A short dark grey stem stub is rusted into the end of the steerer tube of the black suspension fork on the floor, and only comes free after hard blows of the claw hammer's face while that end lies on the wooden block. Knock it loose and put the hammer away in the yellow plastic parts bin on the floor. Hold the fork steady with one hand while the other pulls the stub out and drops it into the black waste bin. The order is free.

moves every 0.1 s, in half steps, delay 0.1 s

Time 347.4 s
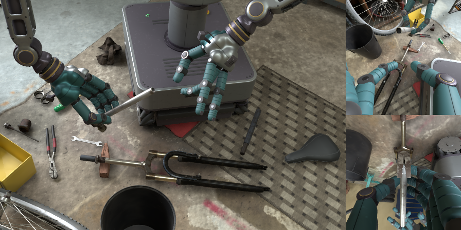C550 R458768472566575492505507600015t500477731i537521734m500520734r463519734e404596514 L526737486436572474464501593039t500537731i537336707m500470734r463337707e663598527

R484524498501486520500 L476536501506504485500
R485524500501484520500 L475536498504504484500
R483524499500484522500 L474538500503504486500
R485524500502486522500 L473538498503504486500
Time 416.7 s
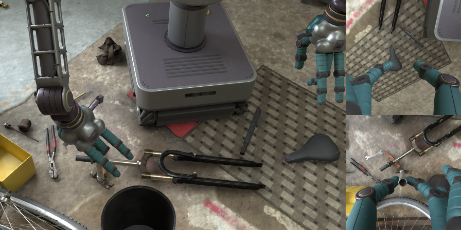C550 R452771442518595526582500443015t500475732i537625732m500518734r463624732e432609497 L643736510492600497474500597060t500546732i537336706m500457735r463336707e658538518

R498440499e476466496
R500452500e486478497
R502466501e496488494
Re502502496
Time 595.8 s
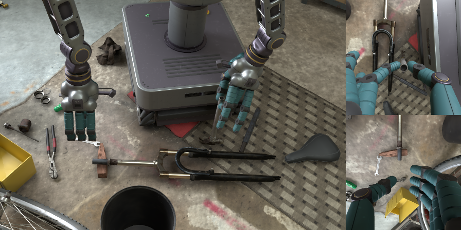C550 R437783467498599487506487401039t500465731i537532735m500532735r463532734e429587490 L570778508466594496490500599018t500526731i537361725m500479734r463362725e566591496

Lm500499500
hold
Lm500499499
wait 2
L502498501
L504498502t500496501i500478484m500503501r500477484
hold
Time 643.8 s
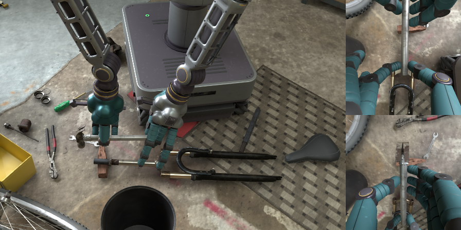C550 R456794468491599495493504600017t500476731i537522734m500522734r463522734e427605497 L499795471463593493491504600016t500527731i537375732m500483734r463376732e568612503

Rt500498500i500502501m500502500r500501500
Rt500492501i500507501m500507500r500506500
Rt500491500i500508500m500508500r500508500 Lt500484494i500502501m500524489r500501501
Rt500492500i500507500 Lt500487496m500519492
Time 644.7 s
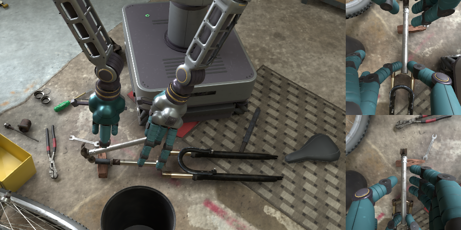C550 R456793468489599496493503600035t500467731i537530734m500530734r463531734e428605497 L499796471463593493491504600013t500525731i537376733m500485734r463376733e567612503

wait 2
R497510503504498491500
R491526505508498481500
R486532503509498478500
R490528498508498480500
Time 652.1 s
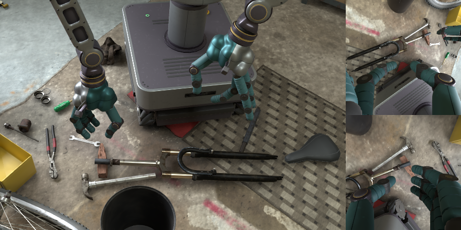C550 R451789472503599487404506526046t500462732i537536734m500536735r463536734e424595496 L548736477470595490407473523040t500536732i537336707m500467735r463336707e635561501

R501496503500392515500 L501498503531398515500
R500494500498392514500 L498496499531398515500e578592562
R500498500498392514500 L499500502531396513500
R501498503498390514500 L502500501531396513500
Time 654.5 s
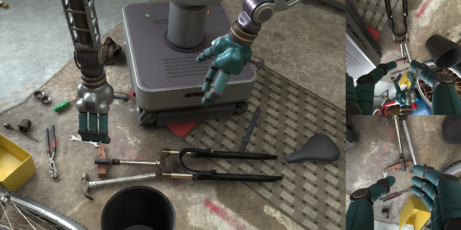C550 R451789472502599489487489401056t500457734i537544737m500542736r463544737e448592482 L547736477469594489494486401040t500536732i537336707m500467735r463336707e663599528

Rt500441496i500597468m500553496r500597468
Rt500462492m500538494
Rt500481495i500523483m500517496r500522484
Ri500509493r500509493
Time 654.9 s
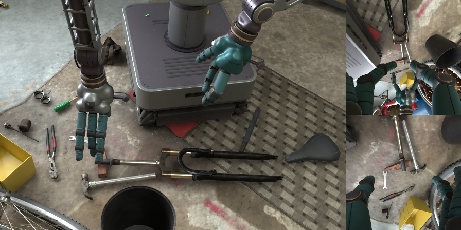C550 R451789472502599488487489401190t500390735i537655714m500608737r463655714e448592482 L547736477469594489494486401040t500536732i537336707m500467735r463336707e663599528

Rm500503499
Rt500497499r500502498
Rt500499499 Lt500508503i500504504m500492503r500504504
Lt500531507i500518513m500472505r500518513
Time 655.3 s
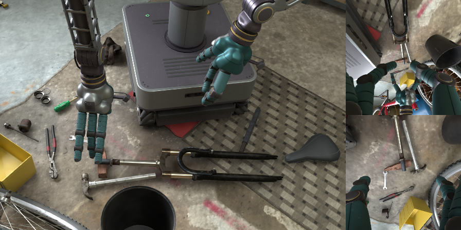C550 R451789472502599489487489401202t500381732i537664707m500616735r463664707e448592482 L547736477469594489494486401040t500536732i537336707m500467735r463336707e663599528

Lt500556506i500527519m500443505r500527519
Lt500569499i500534521m500438502r500534521
Lt500555494i500529515m500449496r500529515
Lt500533494i500522510m500467493r500522510
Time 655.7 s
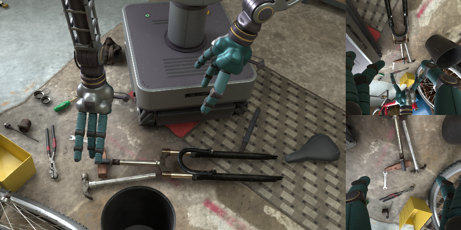C550 R451789472502599489487489401202t500381732i537664707m500617735r463664706e448592482 L547736477469594489494486401138t500583740i537361725m500416742r463361725e663599528

Lt500517496
Lt500508498
Lt500507498
Rt500502500m500498500 Lt500499498i500503500m500500499r500503500
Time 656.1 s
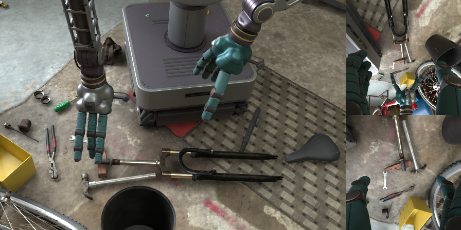C550 R451789472502599489487489401202t500381732i537664707m500617735r463664706e448592482 L547736478469594489494486401202t500616734i537382734m500385735r463382734e663599528

Rt500508500m500493500 Lt500491499i500508500m500506500r500508500
Rt500512500m500488500 Lt500489499i500512500m500511500r500512500
Rt500511500m500489500 Lt500490500i500512500m500512500r500512500
Rt500509500m500489500 Lt500492500i500512500m500511500r500511500
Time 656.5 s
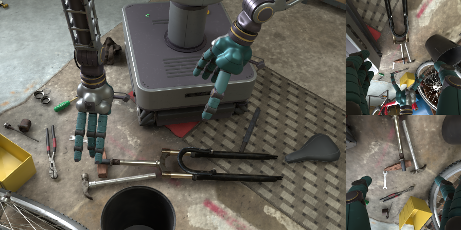C550 R451789472502599489487489401193t500388732i537664707m500609735r463664706e448592482 L547736477469594489494486401192t500610732i537391735m500390735r463391735e663599528

Rt500507500m500489500 Lt500494500i500511500m500511500r500511500
Rt500506500m500489500 Lt500494500i500511500m500511500r500511500
Rt500506500m500489500 Lt500494500i500511500m500511500r500511500
Rt500507500m500489500 Lt500493500i500512500m500511500r500511500
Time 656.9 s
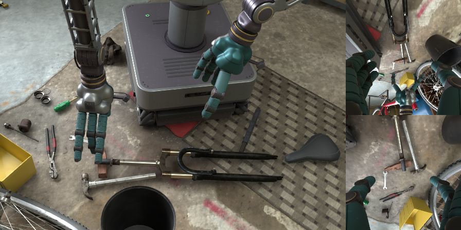C550 R451789472502599489487489401169t500398732i537664707m500595735r463664706e448592482 L547736477469594489494486401169t500602732i537405735m500405735r463405735e663599528

Rt500508500m500489500 Lt500492500i500512500m500511500r500511500
Rt500508500m500489500 Lt500492499i500512500m500511500r500511500
Rt500508499m500489500 Lt500491499i500512500m500511500r500511500
Rt500508499m500489500 Lt500491499i500512500m500511500r500512500
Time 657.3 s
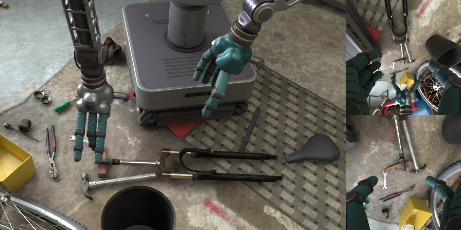C550 R451789472502599489487489401147t500406733i537664707m500582735r463664706e448592482 L547736477469594489494486401147t500593733i537420735m500418735r463419735e663599528

Rt500509500m500488500 Lt500490500i500512500m500511500r500512500
Rt500509500m500488500 Lt500489500i500512500m500511500r500512500
Rt500510500m500488500 Lt500489500i500512500m500512500r500512500
Rt500510500m500488500 Lt500489500i500512500m500512500r500512500
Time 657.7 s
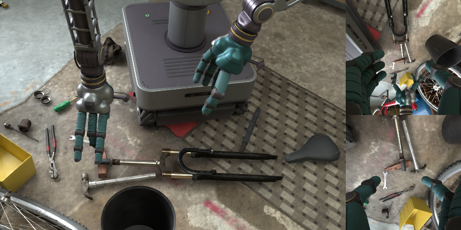C550 R451789472502599489487489401124t500416732i537664707m500568735r463664706e448592482 L547736477469594489494486401123t500583732i537434735m500431735r463433735e663599528

Rt500510500m500488500 Lt500489500i500512500m500512500r500512500
Rt500510500m500488500 Lt500489500i500512500m500512500r500512500
Rt500510500m500488500 Lt500488500i500512500m500512500r500512500
Rt500511500m500488500 Lt500488500i500511500m500512500r500512500
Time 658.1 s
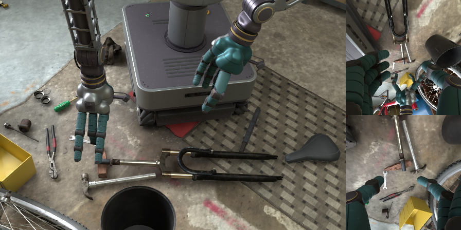C550 R451789472502599489487489401099t500427732i537664707m500554735r463664706e448592482 L547736477469594489494486401097t500570732i537448735m500445735r463447735e663599528

Rt500512500m500487500 Lt500488500i500505500m500506500r500505500
Rt500512500m500494500 Lt500488500i500504500m500506500r500505500
Rt500512500m500494500 Lt500488500m500504500
Rt500512500 Lt500488500
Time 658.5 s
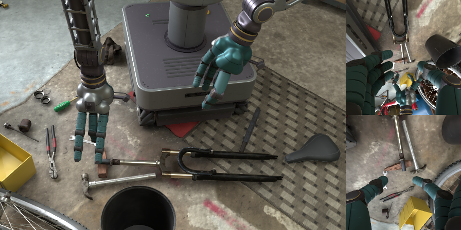C550 R451789472502599489487489401072t500439732i537664707m500540735r463664706e448592482 L547736477469594489494486401073t500557732i537457735m500456735r463456735e663599528

Rt500512500 Lt500499500i500502500r500502500
Rt500513500 Lt500494499i500504499m500504499r500504499
Rt500501499m500498499 Lt500496500i500500499m500501500r500501500
Rt500505498i500497502m500490497r500496504 Lt500495499i500501499m500502499r500501499
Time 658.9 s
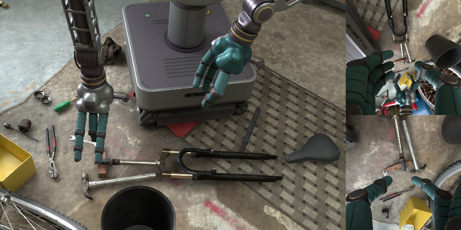C550 R451789472502599489487489401056t500453732i537664707m500537735r463664706e448592482 L547736477469594489494486401062t500549732i537460735m500459735r463460735e663599528

Rt500504500i500500499m500500499r500501500 Lt500499500i500498500m500499500r500498500
Rt500504500i500501499m500502501 Lt500498500i500499501
Rt500503501r500501499
Rt500501500i500501500m500499500 Lm500499500
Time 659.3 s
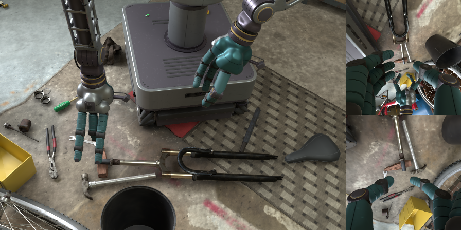C550 R451789472502599489487489401049t500457732i537663707m500534734r463664707e448592482 L547736477469594489494486401056t500545732i537460734m500460734r463460734e663599528

Rt500506498i500492507m500490497r500497502
Rt500501500i500499500m500501500r500503497
Rt500502500i500502498r500506495
Ri500506494r500506494
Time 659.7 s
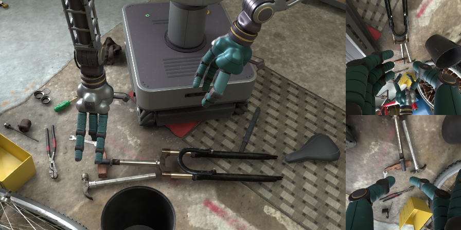C550 R451789472502599489487489401041t500461731i537657713m500530733r463657713e448592482 L547736477469594489494486401056t500544732i537459735m500460734r463459734e663599528

Ri500504496r500505495
R502500501i500506494 L498498499
R506506502497498501500i500504496 L495502496499498502500
R510514502i500508493 L492508493500496504500
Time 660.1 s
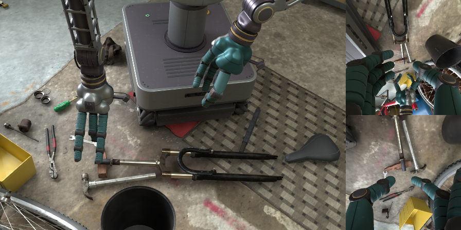C550 R451789472502599489487489401047t500461731i537656713m500536734r463664707e448592482 L547736477469594489494486401056t500544732i537459735m500460734r463459734e663599527

R512520503496496500500i500504496 L489510491500494506500
R513524501495496502500 L485512489500492506500
R516530502495494502500i500506494 L481514488500492506500
R520534504495494502500i500504496 L482516486501492509500
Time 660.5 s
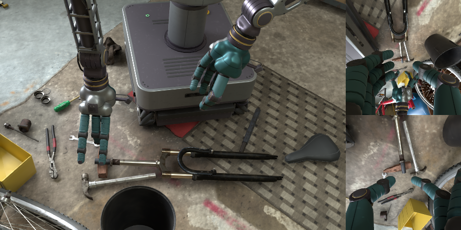C550 R453794472502599486490487401047t500461731i537657713m500536734r463664706e450597483 L545739475466593488498486401056t500544732i537459735m500460734r463459734e662603528

R520536504492492503500i500504497 L481516484500490511500
R522538505492492503500i500504497 L479518483500490511500
R524538504492492503500 L478518485499490508500e487540512
R521536502492494503500i500506494 L478518485499490508500e488540514
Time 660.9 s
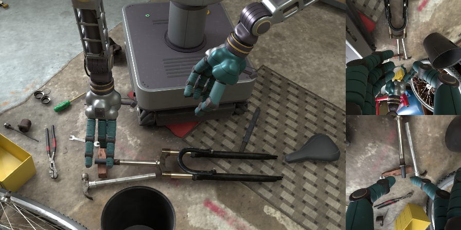C550 R457802473502599483495483402047t500461731i537657713m500537734r463664706e455605484 L541743472461591487505488401056t500544732i537459735m500460734r463459734e660608529

R518534503492494503500i500505495 L482516486499490508500e489538515
R518532503494494504500 L484514487499492508500
R516528502495494502500 L484512487499492508500
R516524502495496502500 L485512489500492506500
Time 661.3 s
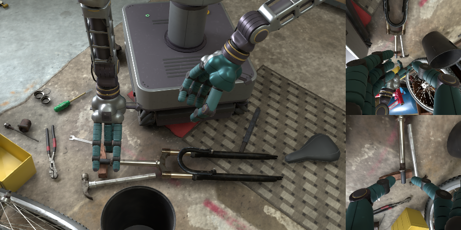C550 R461810473501598479500479402047t500461731i537663707m500537734r463664706e461614487 L536747468457589485512489401056t500544732i537459735m500460734r463459734e658615531

R512522503495496502500 L487510490498494506500
R514520503495496502500 L489508491498494506500
R510518502 L490508492
R510516502497498501500 L490508494498496504500
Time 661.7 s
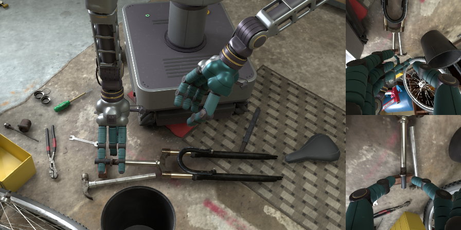C550 R464816473501597476504476403047t500461731i537664707m500537734r463664706e465620489 L533749466454587483517489402056t500544732i537459735m500460734r463459734e656619533

R508512501497496501500 L492504493498496504500
R506506502 L495502496
R504502502 L496498498499498502500
L497498501
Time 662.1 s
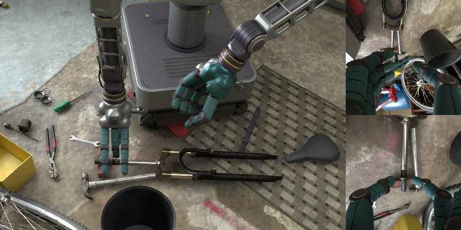C550 R466819473501597475506475403047t500461731i537664707m500537734r463664706e467624491 L532751464453586481519490402056t500544732i537459735m500460734r463459734e655621533

R500496500
hold
hold
hold
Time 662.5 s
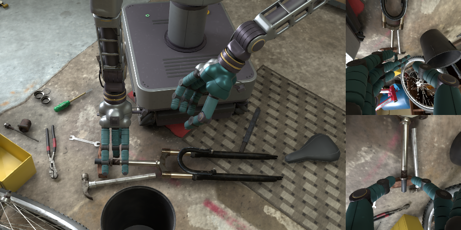C550 R466819473501597475506475403047t500461731i537664707m500537734r463664706e467624491 L531751464452586481520490403056t500544732i537459735m500460734r463459734e654622533

R500514494t500499500m500499500
R501534487t500502500i500498502m500495499r500498502
R501550483499500502500t500501500i500501500m500498500r500501500
R499552482t500502500i500499501m500497499r500499501
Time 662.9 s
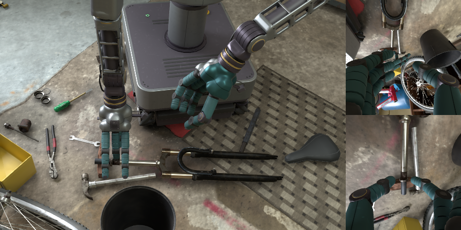C550 R466824471501597475506475403045t500461731i537663707m500534734r463664707e467627493 L531751464452586481520489403056t500544732i537459735m500460734r463459734e654622534

R499548482t500505499i500492507m500492498r500492507
R499540487t500500501i500501500m500499500r500499500
R499530491m500503501r500502498
R500522494t500498501
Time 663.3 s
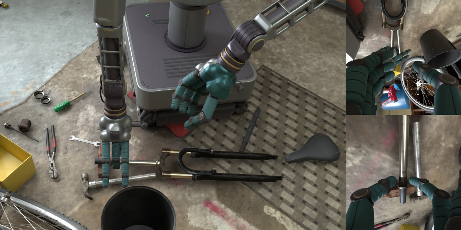C550 R466835468500597476506476403038t500464731i537661710m500530733r463660710e468639502 L531751464452586481520489403056t500544732i537459735m500460734r463459734e654622534

R500510496
hold
R500496500
Rt500503500m500498500
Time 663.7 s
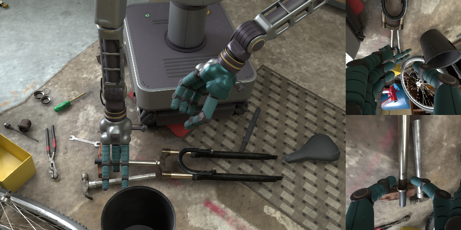C550 R466837467500597475506475403044t500462732i537664707m500535734r463664706e468643505 L531751464452586481520489403056t500544732i537459735m500460734r463459734e654622534

Rt500505500m500496500
Rt500505500
Rt500505500m500496500
Rt500505500m500496500
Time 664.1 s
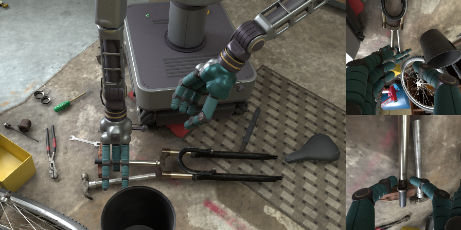C550 R466837467500597474506474404036t500467732i537664707m500531734r463664706e468643505 L531751464452586481520489403056t500544732i537459735m500460734r463459734e654622533

Rt500505500m500496500
Rt500505500m500496500
Rt500505500m500496500
Rt500505500m500496500
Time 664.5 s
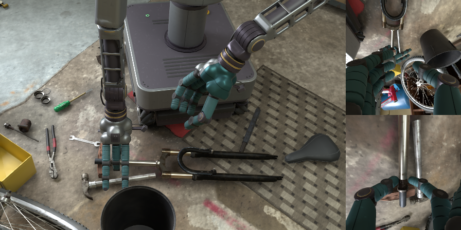C550 R466837467500597474506474404026t500472732i537664707m500527734r463664706e468643505 L531751464452586481520489403056t500544732i537459735m500460734r463459734e654622533

Rt500500499m500496500
Rt500499500m500496501
Rt500504499i500499500m500496499r500499501
Rt500513496i500494505m500486494r500493506
Rt500520493i500490508m500477489r500490508
